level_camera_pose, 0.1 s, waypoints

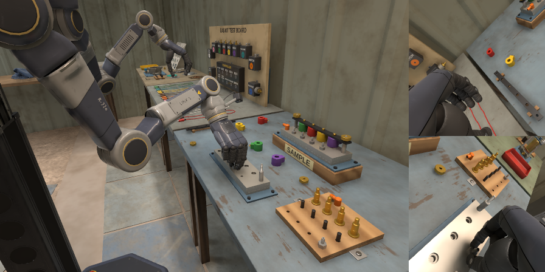R 72 380 629, 1 100 1, 55 0 -83, 2, tips 13 34 124, 17 58 125, 7 45 63, -10 43 56, -22 41 51. L -116 174 1055, 0 100 0, -99 0 -15, 39, tips 15 -20 124, 21 -75 125, 4 -74 125, -12 -75 122, -27 -77 109. Base. Camera 425, -2 41 91, 100 5 0
R518595407501600501555500417002t500500500i500500500m500500500r500500500l500500500 L471543514500600500401500485039t500500500i500500500m500500500r500500500l500500500 B500500500

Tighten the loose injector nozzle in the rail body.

R518595407500600500533500405000t507517494i502487495m500499501 L471543514500600500401500484039
